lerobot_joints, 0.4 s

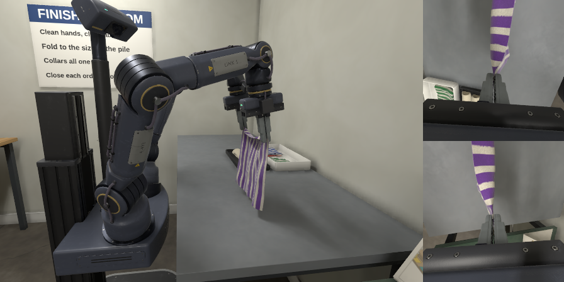R joints 25 18 58 75 -38 94 -66, 471 -217 267, 20 1 -98, 98 4 20, 3. L joints -36 31 10 64 -27 92 -47, 466 -10 267, 20 0 -98, -98 0 -20, 2. Torso joints 370. Base. Camera 221 -826 401, 15 96 -22, 99 -15 1
{"right_j1.pos": 25.2, "right_j2.pos": 18.2, "right_j3.pos": 57.7, "right_j4.pos": 74.7, "right_j5.pos": -38.0, "right_j6.pos": 94.3, "right_j7.pos": -66.2, "right_grip.pos": 2, "left_j1.pos": -36.3, "left_j2.pos": 30.6, "left_j3.pos": 9.9, "left_j4.pos": 63.5, "left_j5.pos": -27.3, "left_j6.pos": 91.9, "left_j7.pos": -46.7, "left_grip.pos": 2, "t1.pos": 370.3, "forward.pos": 0.0, "left.pos": 0.0, "turn_left.pos": 0.0}

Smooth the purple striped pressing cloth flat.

{"right_j1.pos": 25.2, "right_j2.pos": 15.2, "right_j3.pos": 58.0, "right_j4.pos": 73.4, "right_j5.pos": -36.1, "right_j6.pos": 97.1, "right_j7.pos": -65.5, "right_grip.pos": 3, "left_j1.pos": -38.3, "left_j2.pos": 29.8, "left_j3.pos": 10.2, "left_j4.pos": 60.8, "left_j5.pos": -27.8, "left_j6.pos": 95.9, "left_j7.pos": -46.2, "left_grip.pos": 3, "t1.pos": 370.3, "forward.pos": -0.1, "left.pos": 0.1, "turn_left.pos": 0.0}
